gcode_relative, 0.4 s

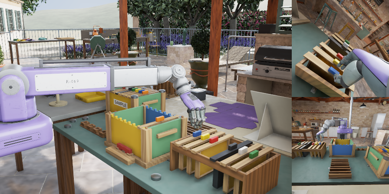R 674 -326 974, 0 0 -100, 0 -100 0, 23, tips 15 28 122, 21 67 123, 4 66 122, -13 67 120, -28 69 108. Base. Camera -246 -1086 1398, 62 74 -25, 76 -65 0

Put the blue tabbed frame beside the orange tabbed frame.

G91 G1 X0.7 Y-3.2 Z-0.6 A-0.3 B0.1 C0.0 S23.1
